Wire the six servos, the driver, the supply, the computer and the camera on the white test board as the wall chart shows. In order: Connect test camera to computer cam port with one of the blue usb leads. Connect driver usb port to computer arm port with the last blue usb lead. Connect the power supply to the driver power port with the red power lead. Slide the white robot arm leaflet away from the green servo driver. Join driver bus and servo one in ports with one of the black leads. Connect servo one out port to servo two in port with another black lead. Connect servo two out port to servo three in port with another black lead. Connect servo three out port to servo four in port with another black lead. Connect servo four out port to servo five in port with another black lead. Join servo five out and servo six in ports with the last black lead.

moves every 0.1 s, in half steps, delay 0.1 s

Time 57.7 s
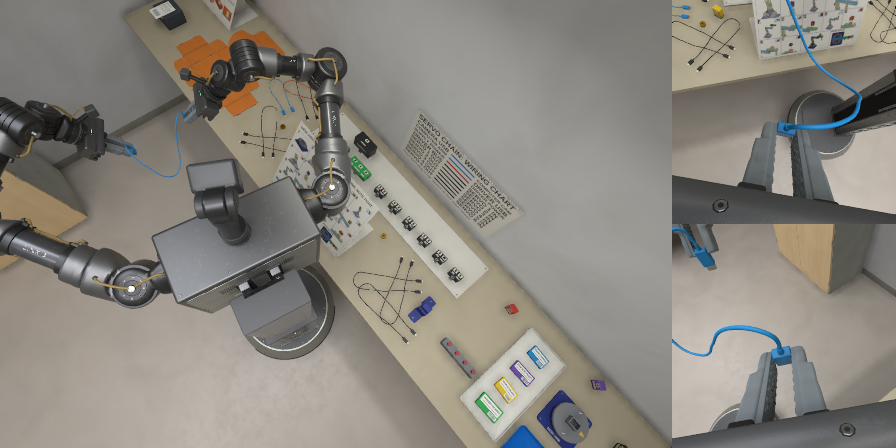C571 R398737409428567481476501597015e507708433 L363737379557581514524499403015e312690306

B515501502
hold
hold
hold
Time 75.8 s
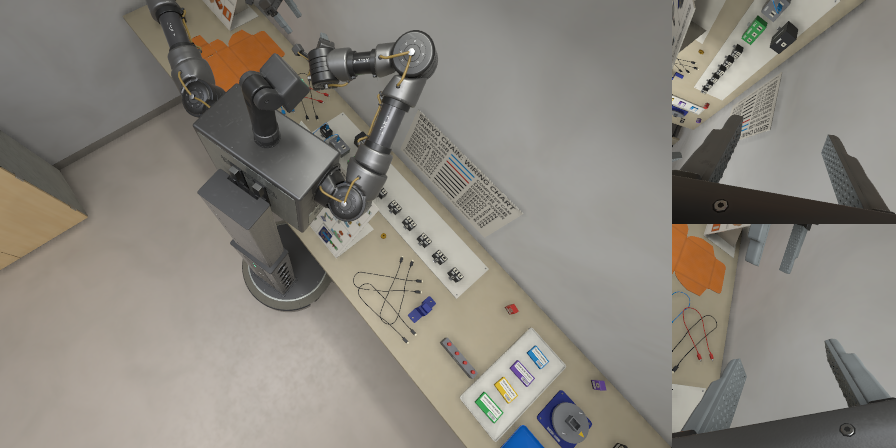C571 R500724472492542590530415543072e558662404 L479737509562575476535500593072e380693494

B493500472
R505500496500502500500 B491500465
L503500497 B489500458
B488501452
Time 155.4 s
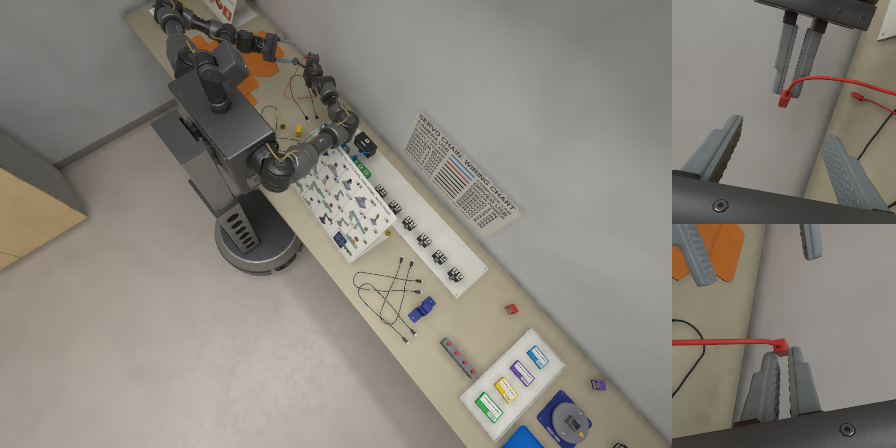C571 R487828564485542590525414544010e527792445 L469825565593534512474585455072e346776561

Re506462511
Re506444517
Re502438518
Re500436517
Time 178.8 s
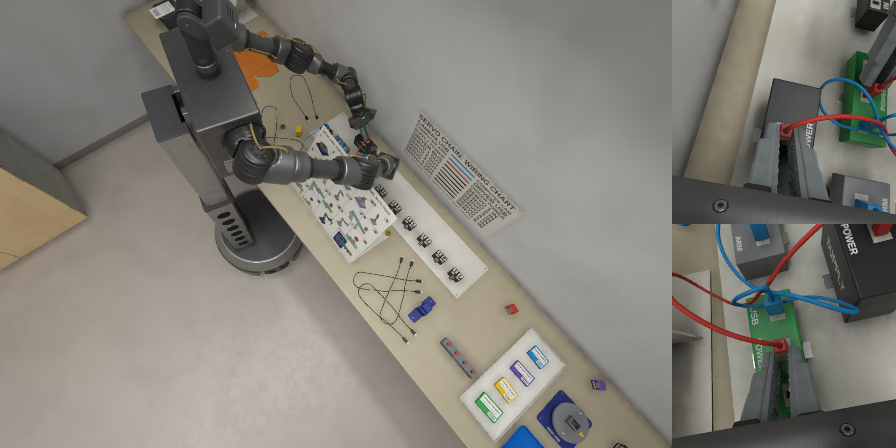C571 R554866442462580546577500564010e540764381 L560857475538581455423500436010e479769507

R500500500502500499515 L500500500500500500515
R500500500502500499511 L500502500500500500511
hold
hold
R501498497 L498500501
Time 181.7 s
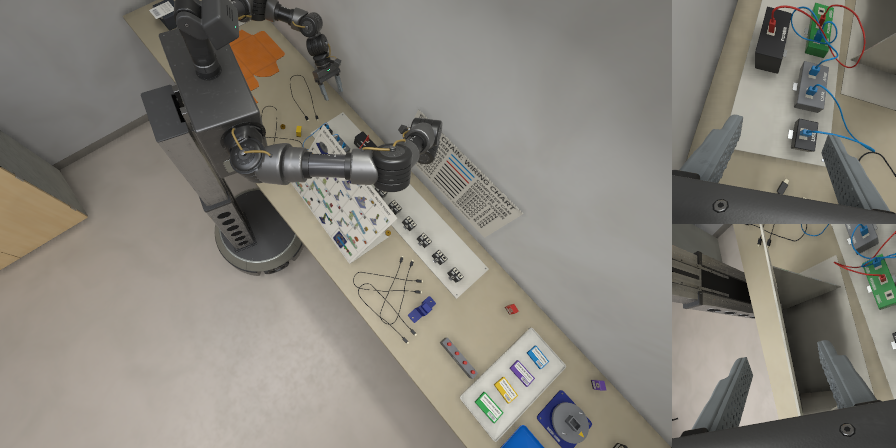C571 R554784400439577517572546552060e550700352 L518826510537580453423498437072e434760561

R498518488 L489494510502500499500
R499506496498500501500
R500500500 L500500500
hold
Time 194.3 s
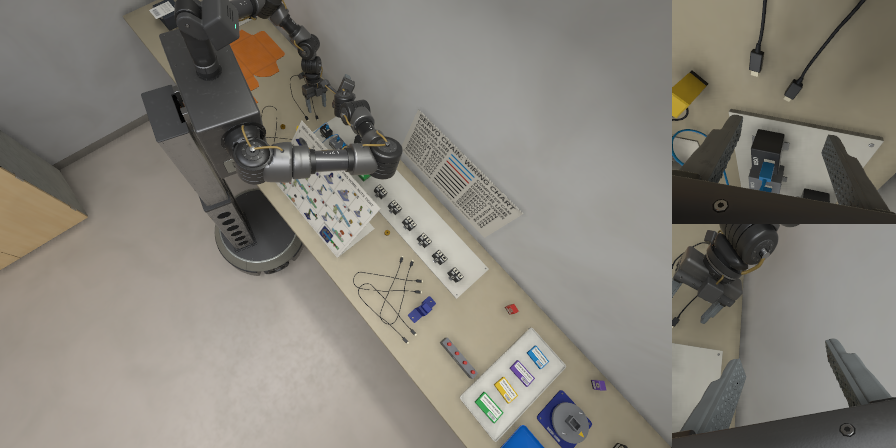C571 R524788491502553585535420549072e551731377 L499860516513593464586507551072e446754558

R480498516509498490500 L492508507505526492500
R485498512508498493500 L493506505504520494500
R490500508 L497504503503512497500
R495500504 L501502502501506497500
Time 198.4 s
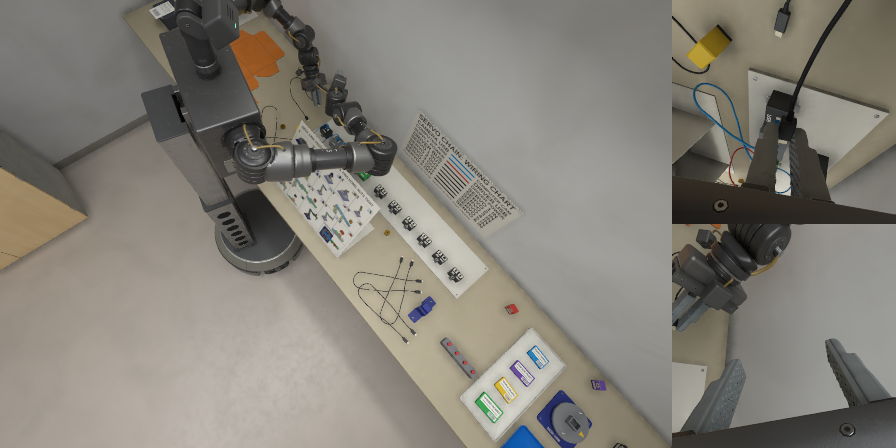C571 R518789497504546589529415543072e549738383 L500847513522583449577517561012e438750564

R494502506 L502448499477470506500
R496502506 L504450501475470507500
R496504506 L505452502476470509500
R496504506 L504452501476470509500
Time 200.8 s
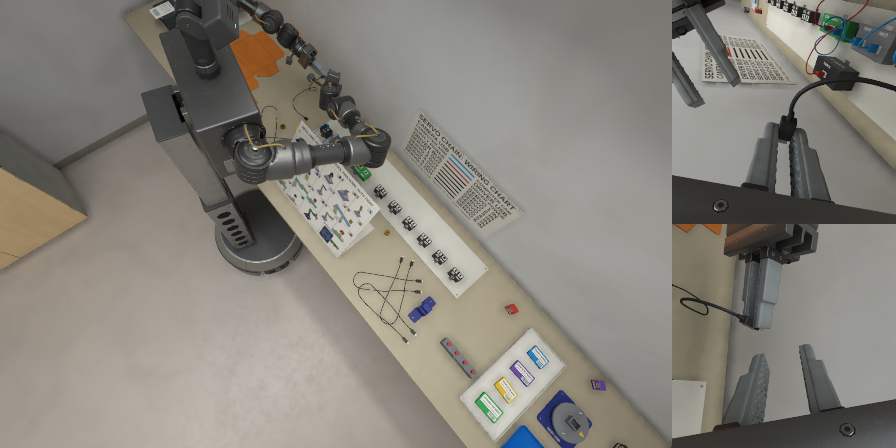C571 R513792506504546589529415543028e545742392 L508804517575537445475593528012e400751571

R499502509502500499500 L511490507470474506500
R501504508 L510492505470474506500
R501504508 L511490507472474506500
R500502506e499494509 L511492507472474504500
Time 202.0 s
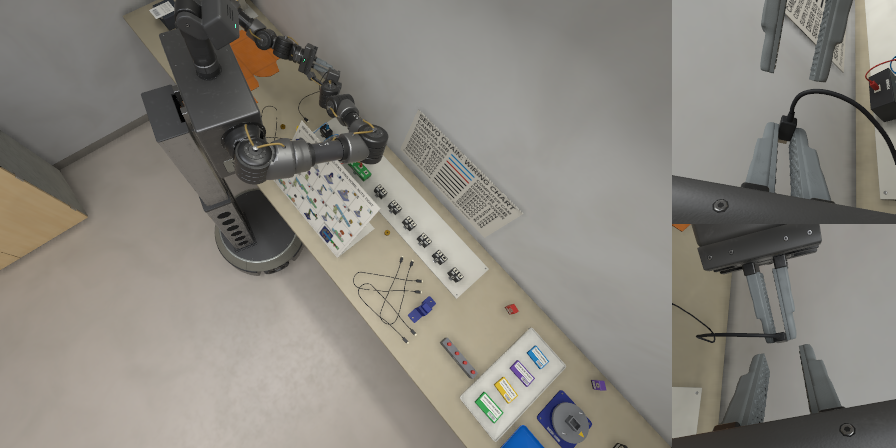C571 R513794510504546589529414543028e544743396 L514801521594520472470586460012e397761566

hold
hold
hold
hold
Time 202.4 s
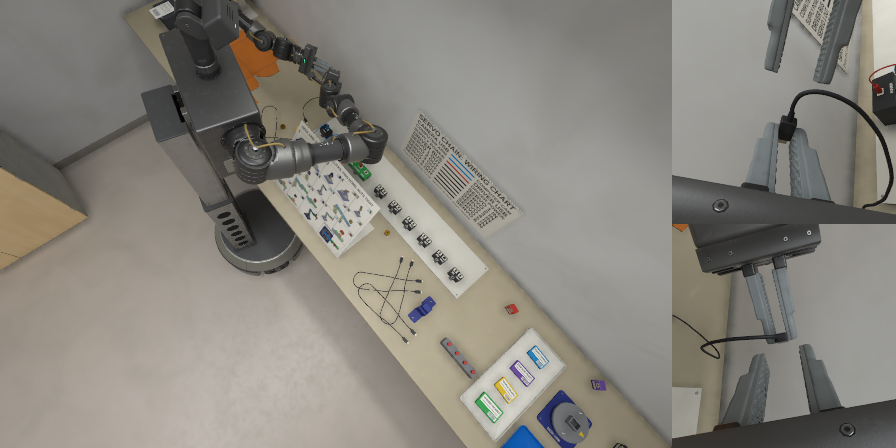C571 R513794510504546589529414543028e544744396 L514801521594519473471585457012e397762566

hold
hold
hold
hold
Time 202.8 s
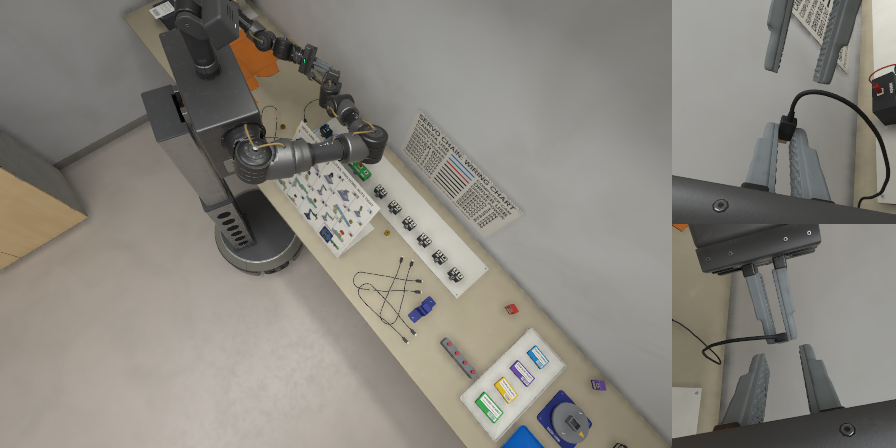C571 R513794510504546589529414543028e544744396 L514801521594519473471585457012e397762566

hold
R500506511
R500512519
R501516525499500503500
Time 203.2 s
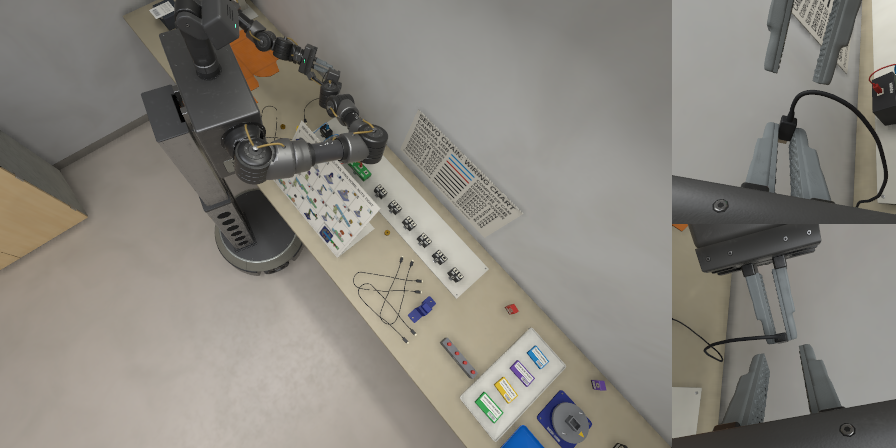C571 R513795511504546589529414543028e543744396 L514801521594519473471585457012e397762566

R501514525
R500514523
R500512519
R499508515
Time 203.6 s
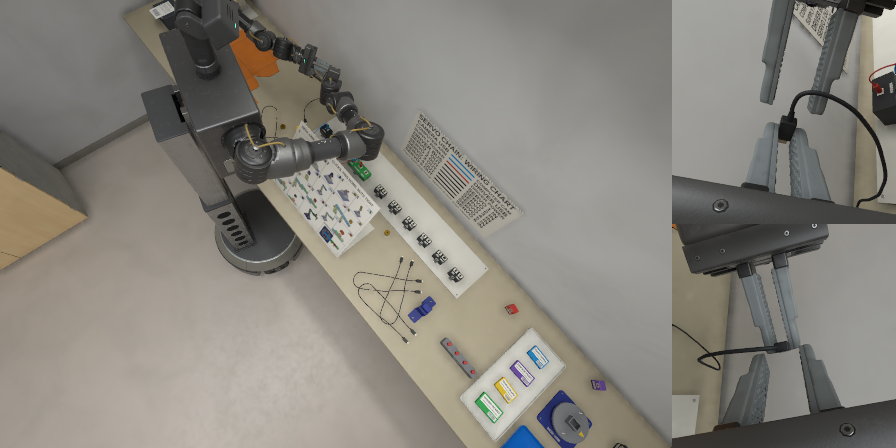C571 R513798516504546589530415543028e541746400 L514801521594519473471585457012e397762566

R502504510
R502502506
hold
hold
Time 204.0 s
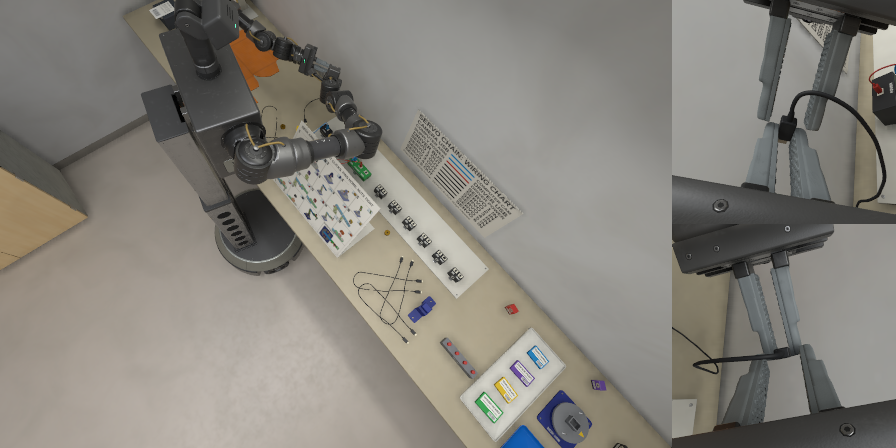C571 R513799519504546589530415543028e540747402 L514801521594519473471585457012e397762566

R499500498500500500472
hold
hold
hold
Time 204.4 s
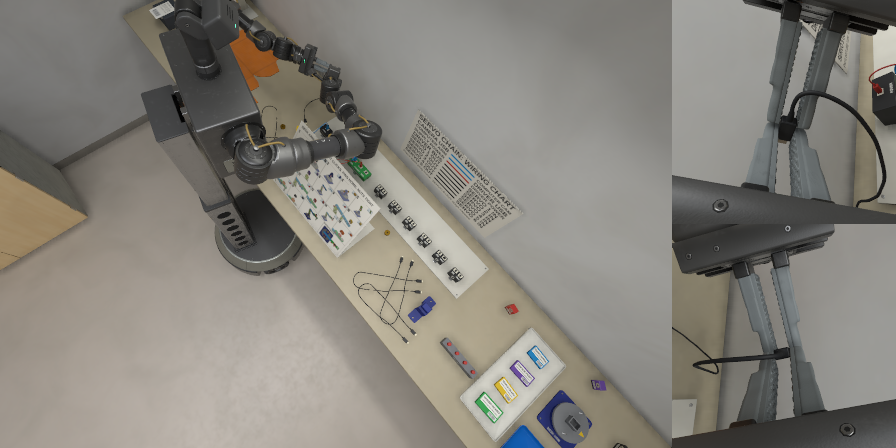C571 R513799519504546589530415543012e540747403 L514801521594519473471585457012e397762566

hold
hold
L500498500500500500514
L500498500500500500512
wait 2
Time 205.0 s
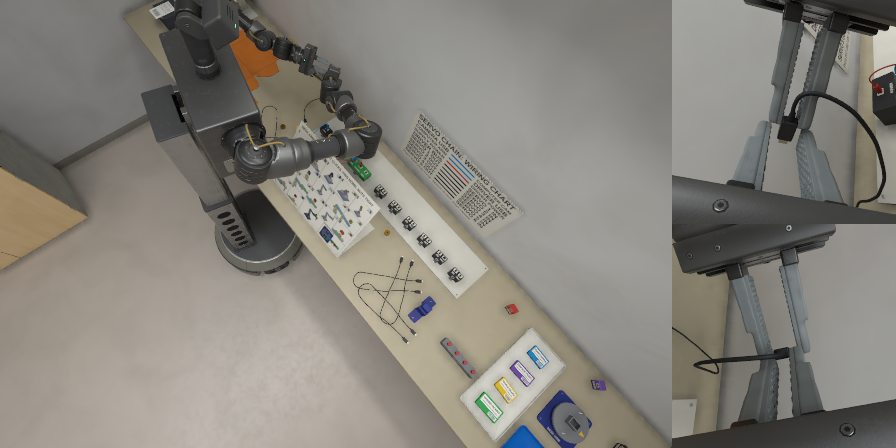C571 R513799519504546589530415543012e540747402 L514801521594519473471585457026e397762566

R498496494 L489498504
R498490482 L465494510
R497484467496500501500 L443490525498496505500
R492482454493498505500e521470471 L430488540495488515500
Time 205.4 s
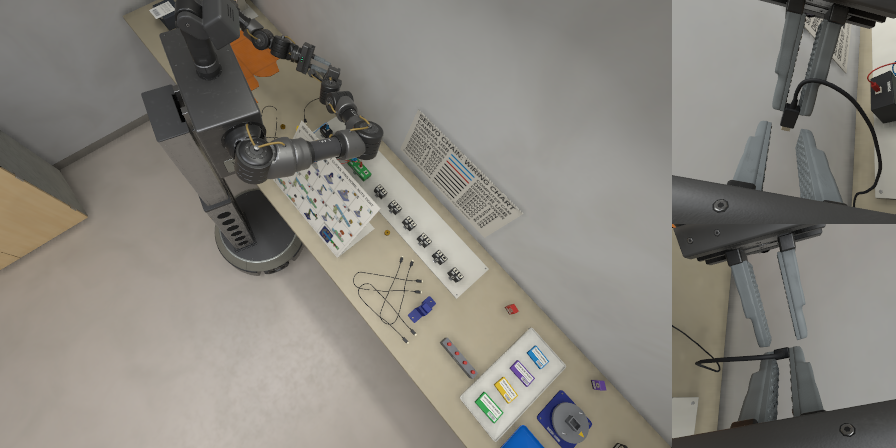C571 R513798516504546589530415543012e540747401 L510800523594519473470585457024e394760566

R487482454490498508500 L433488550491482522500
R487490458486498509500 L446496551489478527500
R486496467483500511500 L461502550489476527500
R487500471483500511500 L468504548489476529500
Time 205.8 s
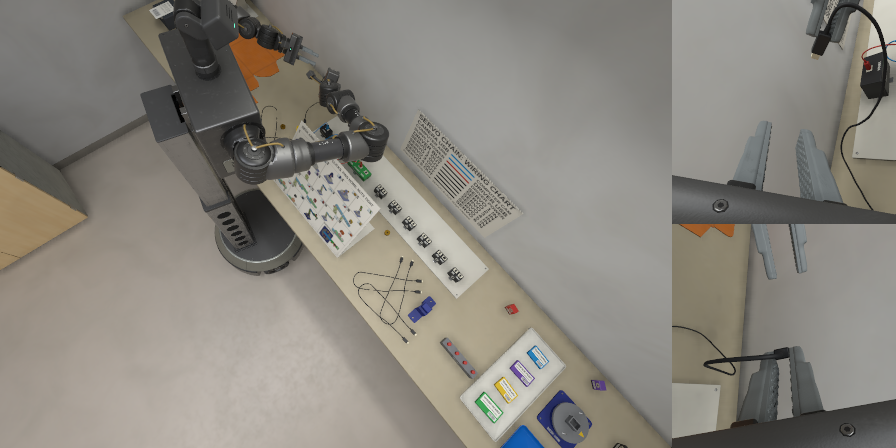C571 R510795507500553585534420550012e544741396 L497798533593533484464577447024e383748569

R485500471483498511500 L469508543487478530500
R485498469483498511500 L469510539487478530500
R484496468481498511500 L469514532487476530500
R484496468481498511500 L472516527489476529500
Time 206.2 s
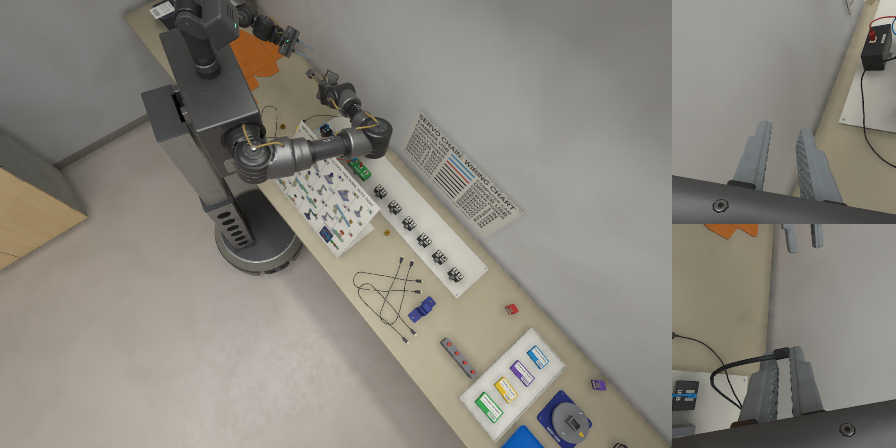C571 R508795501495563578539430559012e545735396 L491800541586550495459564435024e379739571

R484496468481498513500 L474524522489476529500
R482498468481498513500 L476528517489478529500
R484498468481500511500 L480534509489478529500
R483498466481498511500 L482536502489478527500
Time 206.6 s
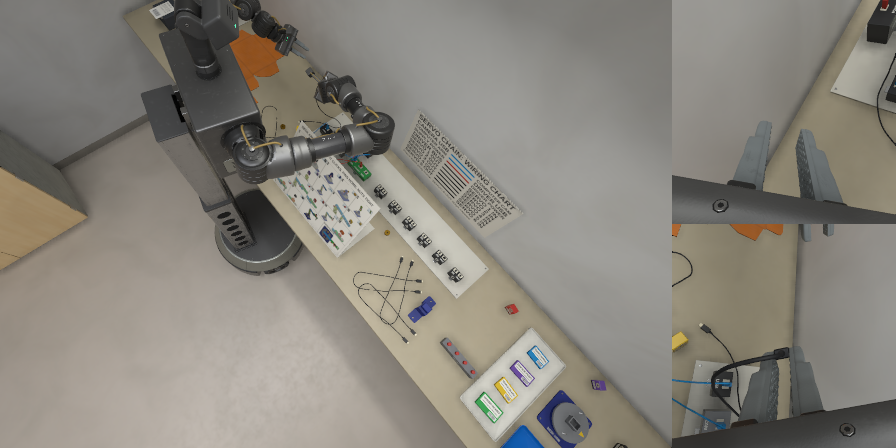C571 R504795495489572569544442568012e546729396 L485805545575567503459550423024e379736572

R483496466481498511500e501466504 L485542495489478527540
R483496466481498511500e501468504 L488544490489480527540
R483496466483498511500e503470501 L490548484491480527540
R483498466483498512500e500478500 L491552482491480527540
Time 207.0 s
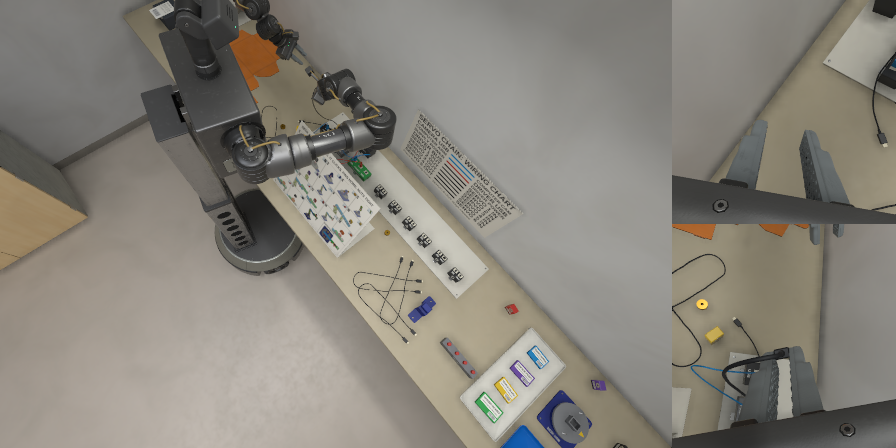C571 R501794488482579559547455575012e546723397 L482814544560580507463536414038e387740572

R484496468481500513500e503480501 L496554476490480525527
R483496466481500513500 L498558471490480525500
R483496466481498511500 L497566463491478527500e592540490
R483496466481498511500 L500574458489478529500
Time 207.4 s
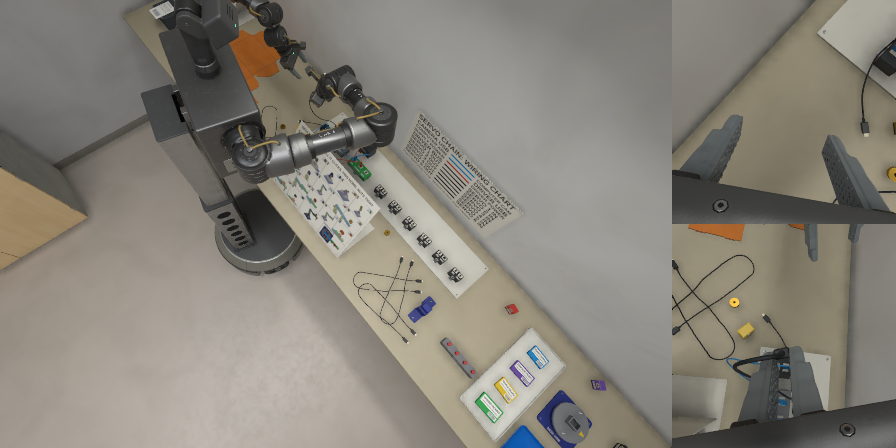C571 R497793481475584548551469580012e547719397 L481825539544589509471524407072e400747572

R481494466481498511500 L501580451489478529500
R481494466483498512500 L503586444487476530500
R483494466483498512500 L505588438489476529500
R483494466481498513500 L507592436490476531500
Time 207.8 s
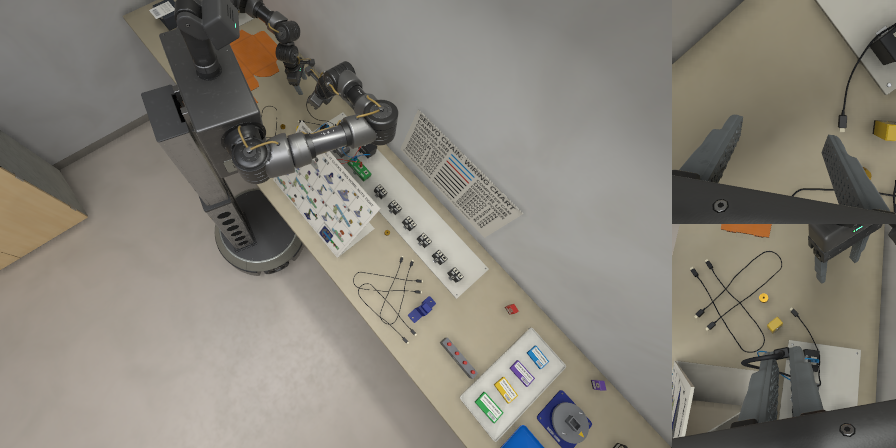C571 R494792474468587537551483584012e546716397 L482842529524597507483511402072e419757567

R484494468483498511500 L505586438489478529500
R486496473484498510500 L506572447492482524500
R488498479488498507500 L504556458493486517500
R491498486491500505500 L504540469494490513500
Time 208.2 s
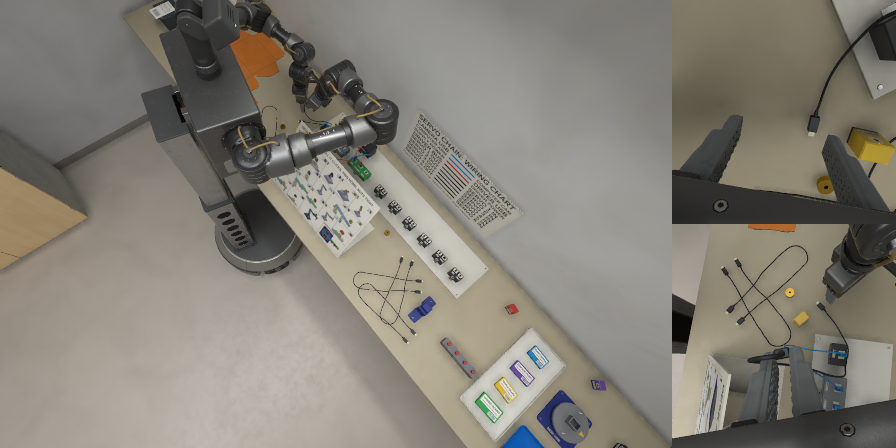C571 R491791468461588527551497586012e547715397 L483858518505600502496502400072e436769556

R494498489495500504500 L501524480496494508500
L501510491
R499500498
hold
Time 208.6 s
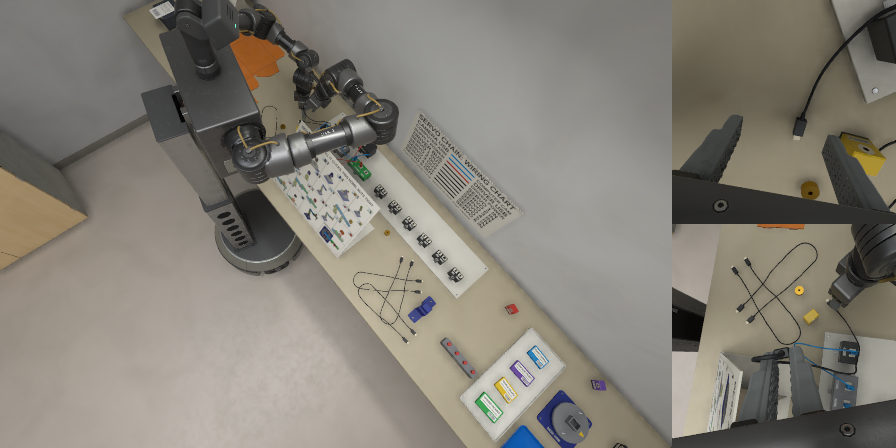C571 R490791466459588524551501586012e547714396 L484863514500600500499500400072e440772551

hold
hold
hold
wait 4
R501500497 L498500501 B500500503
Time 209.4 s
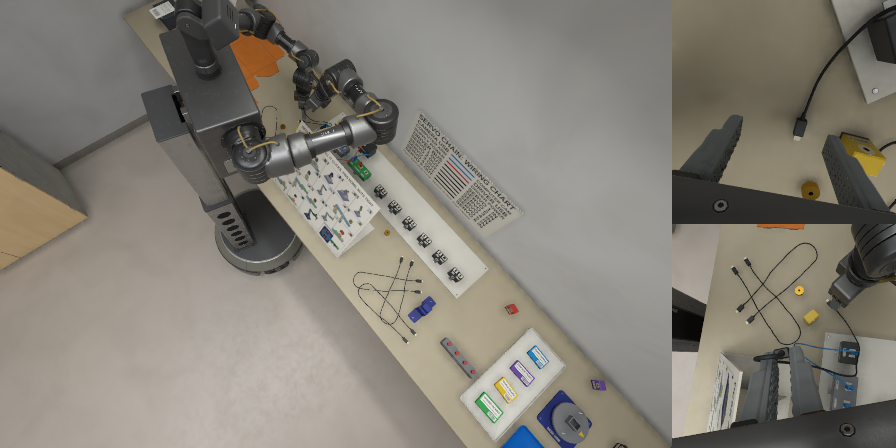C571 R490791466459588524551501586012e547714396 L484863514500600500499500400072e440772551

R502500495500502500500 L495500504500498500500 B500500507
R504500494 L489500506 B500500512
R504500494500504500500 L486500509500496500500 B500500515
R505500492500504500500 L486500509500496500500 B500500518
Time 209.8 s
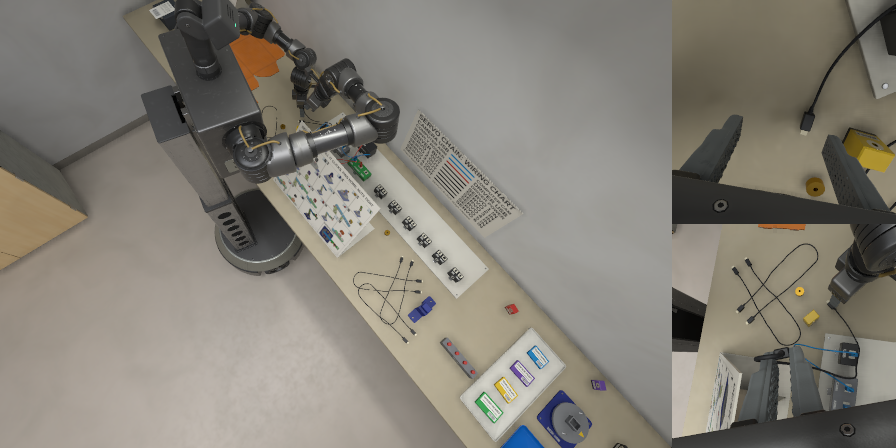C571 R490791467459588523550500587012e547715398 L480863517500600500503500400072e437772552

R508500487500504500500 L488500507500496500500 B500500520
R511498483500506500500 L489500504 B500500522
R512498481500508500500 L492500503500498500500 B500500523
R514500480500508500500 L495498504 B500500523
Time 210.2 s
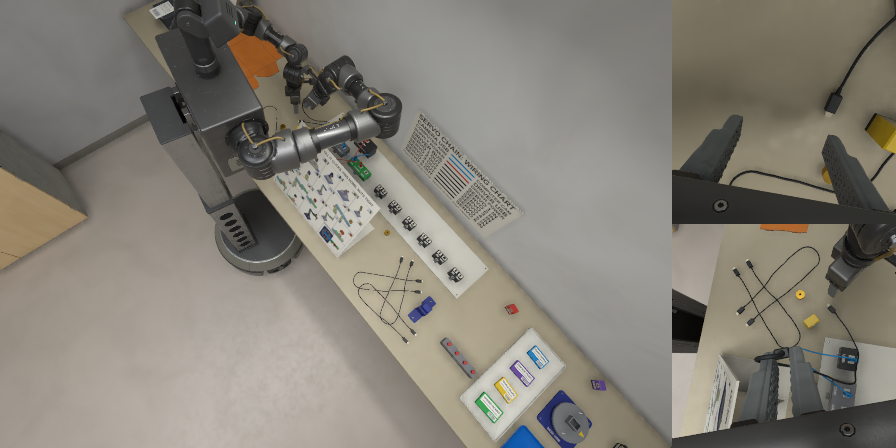C571 R488791469458588523548500587012e549715402 L472863522500600500511500401072e427772554

R513500478500508500500 B500500522
R515500477500508500500 L500500500 B500500521
R515500477500508500500 L505500496 B500500518
R516500479500508500500 L507500495500502500500 B500500515
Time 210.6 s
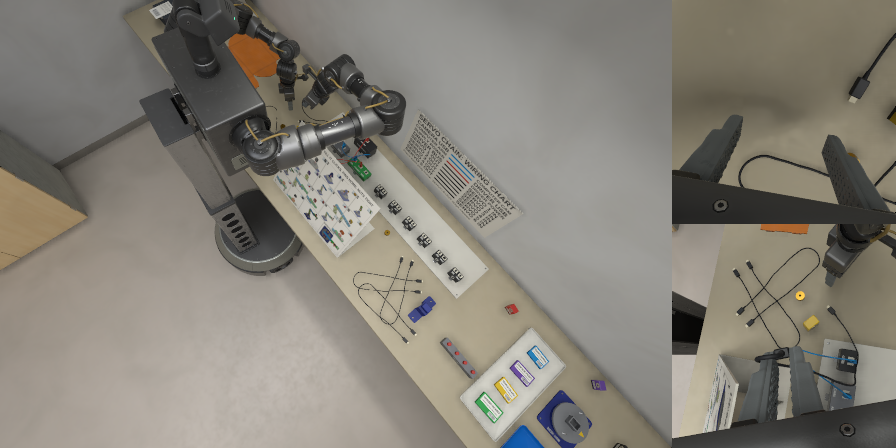C571 R488791469458588523548500588012e552715405 L464863525500600500517500402072e417772555

R514500480500506500500 L509500497 B500500512
R511500483500504500500 L511500496500502500500 B500500509
R508500487500504500500 L512500493500504500500
R507498489500504500500 L514498493
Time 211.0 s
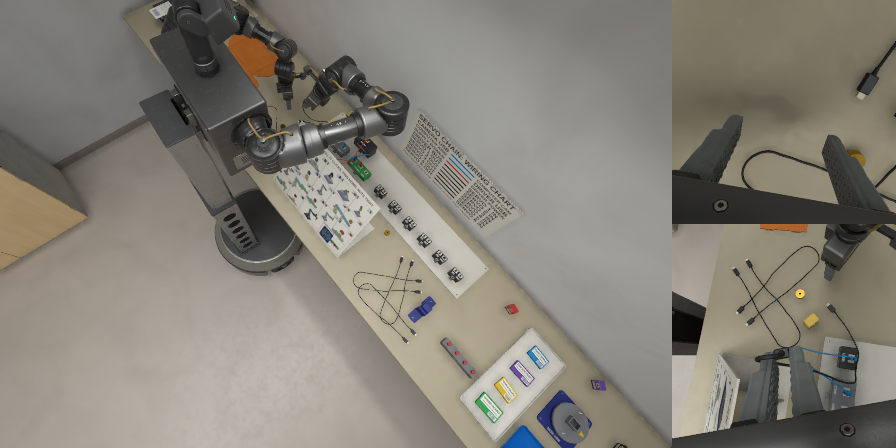C571 R489791468458588523549500587012e555716405 L463863526500600500519500402072e413772554

R507498491500504500500 L512500493500504500500
R504500494 L509500495
R503500497 L503500497
hold
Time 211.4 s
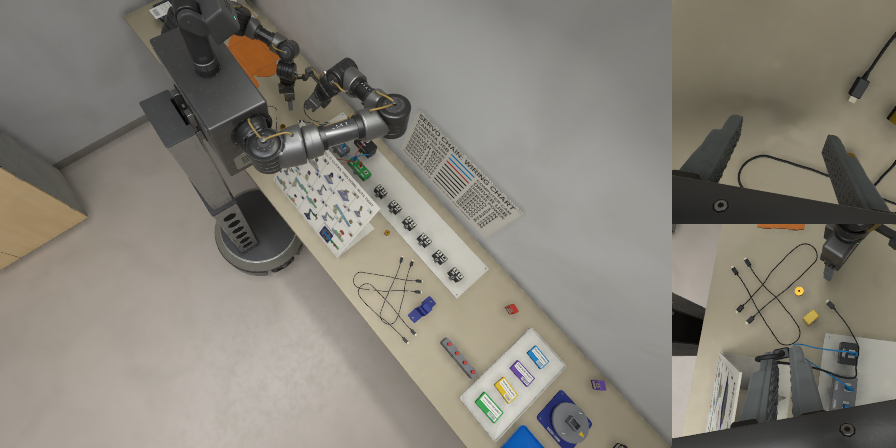C571 R490791466459588524551500586012e556716403 L465863525500600500517500401072e415773553

hold
L487502517500502500500
L476504532498506501500
L471508536497512499500
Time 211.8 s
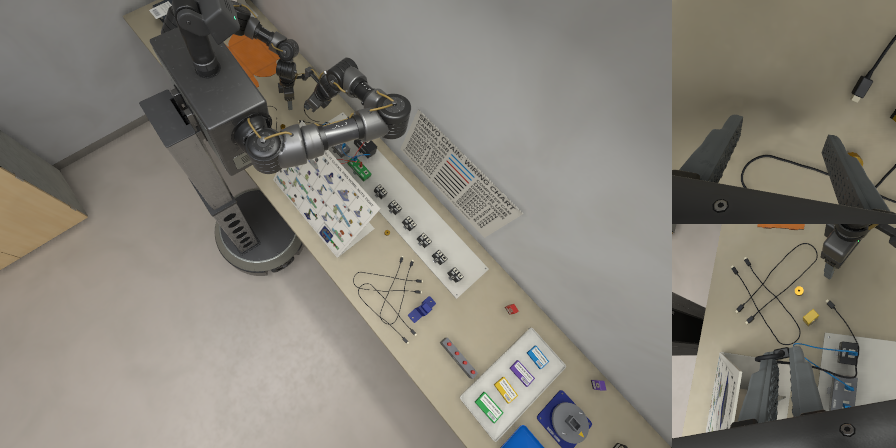C571 R490791466459588524551500586012e556716402 L464863527500600500516500401072e415772554

L480512522497516499500
L508510487500514500500
L538506448500512500500
L557504422500510500500
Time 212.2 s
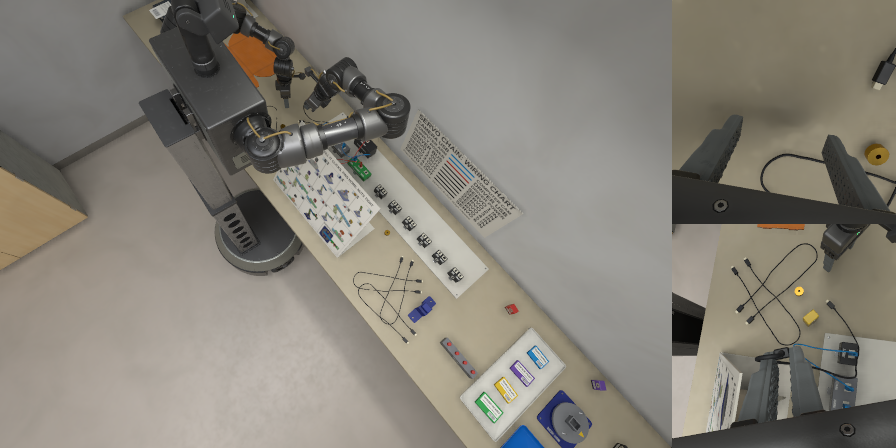C571 R490791467459588524551500586012e556716402 L462865528500600499506499400072e411772555

L556502420503508501500
L549502431
L541500443502504499500e561502467
L527502458e550492480
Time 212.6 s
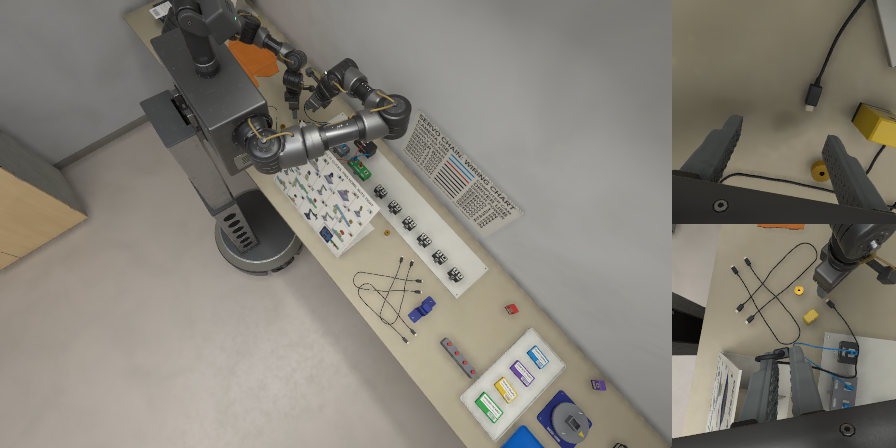C571 R491791466459588524551500586012e556716402 L473866513500600500502500400072e424776547

L520500472500502500500e536490489
L509500484e519496493
hold
hold
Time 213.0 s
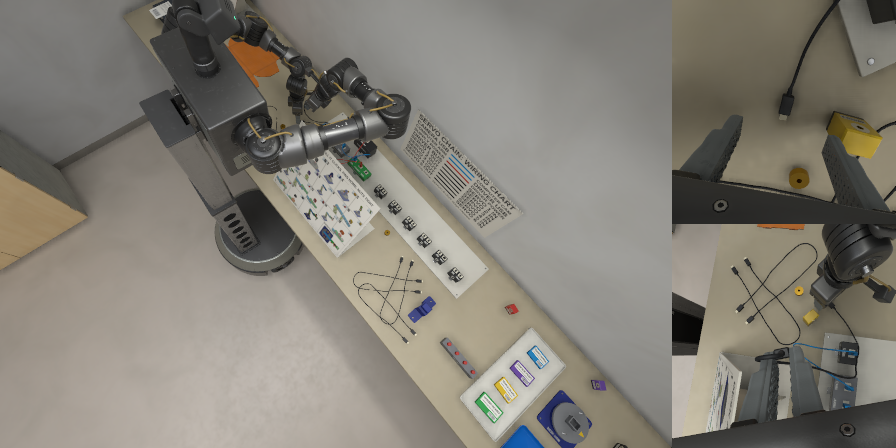C571 R490791466459588524551500586012e556716402 L477866508500600500500500400072e432775544

L500500500
hold
L500504500500500500460
L500510500500500500460
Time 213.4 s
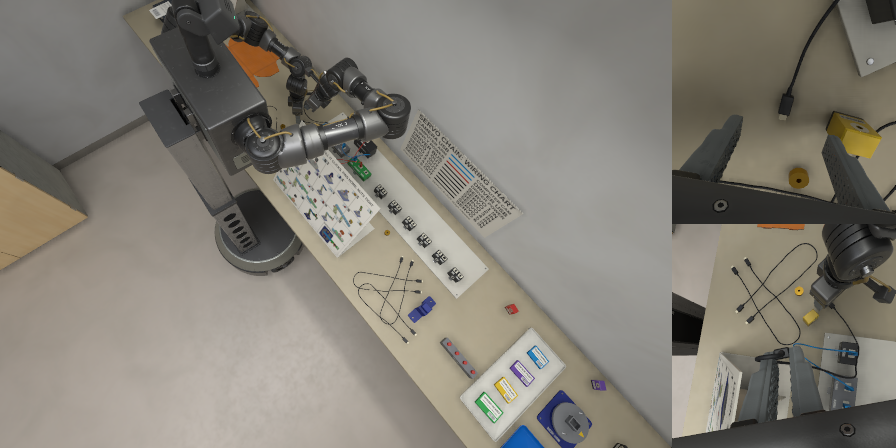C571 R490791467459588524551500586012e556716402 L477866508500600500500500400072e432775544

L500518500500500500460
L501522502
L501526502499500498473
L500528500
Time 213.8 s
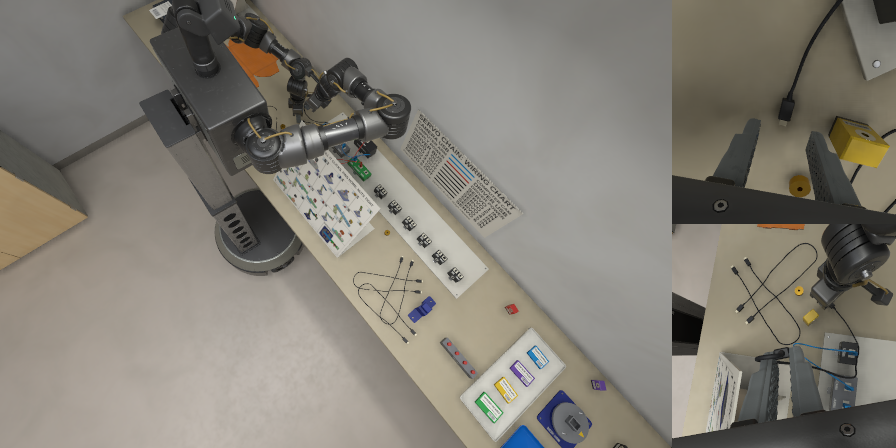C571 R490791466459588524551500586012e556716402 L477869509500600500500500400035e432776543

L498528501
L500526500502500499500
L500524500
L499522498
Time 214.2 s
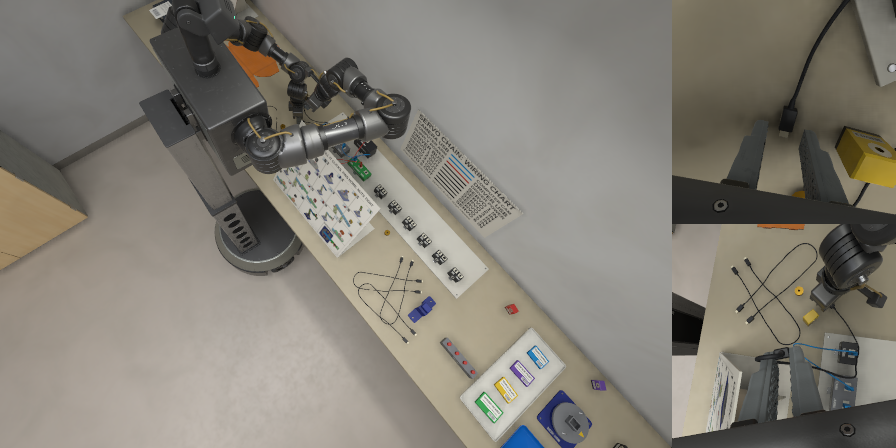C571 R490791467459588524551500586012e556716402 L477875509500600500500500400030e431779541

L500518500
L499512498
hold
L500502500
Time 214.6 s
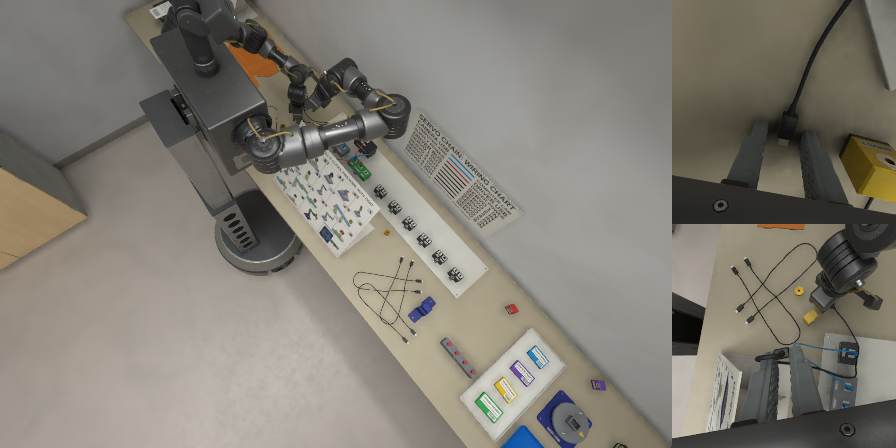C571 R490791467459588524551500586012e556716402 L477878509500600500500500400029e431780539

L500502500500500500471
hold
hold
hold
hold
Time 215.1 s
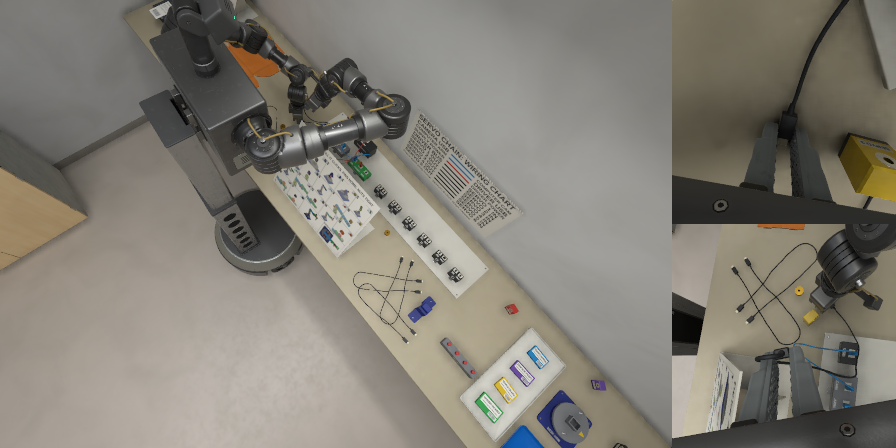C571 R490791466459588524551500586012e556716402 L477878508500600500500500400012e431780539

hold
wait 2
R506492498500502500500 L501478502500500500500
R512484493501504502500 L500450500497502499500
R520476491499508503500 L502416499493508492500
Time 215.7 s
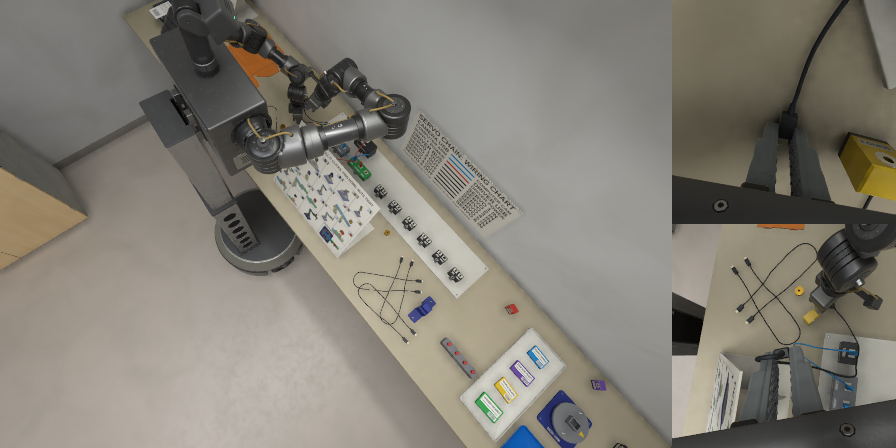C571 R491791466459588524551500586012e556715402 L477877508500600500500500400012e431780540

R522472485499510503500 L499396498489514487500e476450556
R524468485499510503500 L502386499485520482500
R527466486499510503500 L500386500482524481500
R529468485499510503500 L501394497481528477500
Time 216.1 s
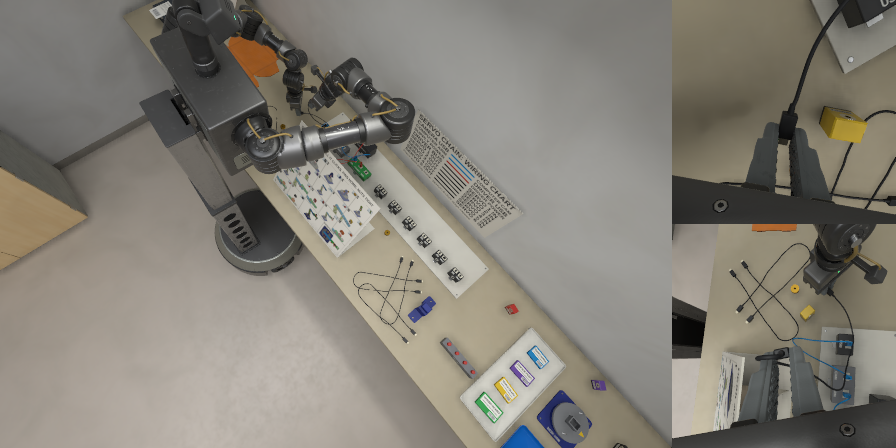C571 R495785464459587526556501583012e558712396 L477857508509599493491494401012e426771550

R529470485499510503500 L505400496482528475500
R528472483499510504500 L511408494486526473500
R530472483499512504500 L518412491488526472500
R529472481499512503500 L525422487489526470500
